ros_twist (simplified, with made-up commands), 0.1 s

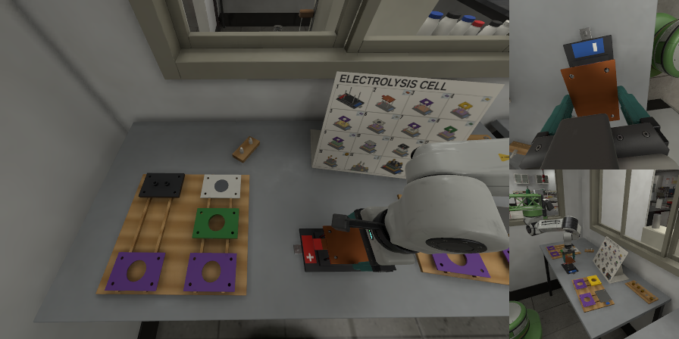R 582 -34 97, 1 0 -100, -100 -4 -1, 84. Base. Camera 511 197 529, 52 2 -85, 3 -100 0

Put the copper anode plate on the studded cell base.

twist: {linear: {x: 0.001, y: 0.001, z: -0.031}, angular: {x: 0.00, y: 0.00, z: 0.00}}
gripper: {position: 0.074}
cmd_vel: {linear: {x: 0.000, y: 0.000}, angular: {z: 0.00}}
